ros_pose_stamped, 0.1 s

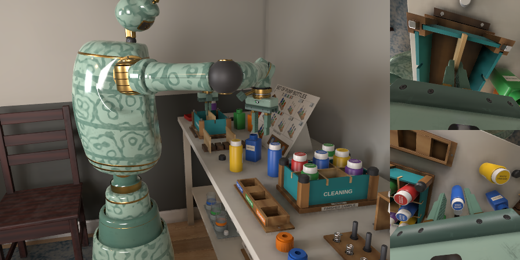R 498 -216 991, 0 0 -100, -50 86 0, 40. L 466 533 894, 0 -1 -100, 100 0 0, 5. Base. Camera 79 -1315 1325, 16 95 -27, 98 -17 -4
right_pose: {position: {x: 0.4983, y: -0.2155, z: 0.9913}, orientation: {x: 0.260, y: -0.966, z: 0.000, w: 0.002}}
right_gripper: {position: 0.0402}
left_pose: {position: {x: 0.4661, y: 0.5330, z: 0.8944}, orientation: {x: 0.706, y: 0.708, z: -0.002, w: 0.002}}
left_gripper: {position: 0.0052}
base: {forward: 0.0000, left: 0.0000, turn_left: 0.000}

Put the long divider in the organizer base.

right_pose: {position: {x: 0.4982, y: -0.2155, z: 0.9914}, orientation: {x: 0.260, y: -0.966, z: 0.000, w: 0.002}}
left_pose: {position: {x: 0.4659, y: 0.5331, z: 0.8928}, orientation: {x: 0.706, y: 0.708, z: -0.002, w: 0.003}}
left_gripper: {position: 0.0002}
base: {forward: -0.0002, left: 0.0001, turn_left: 0.000}
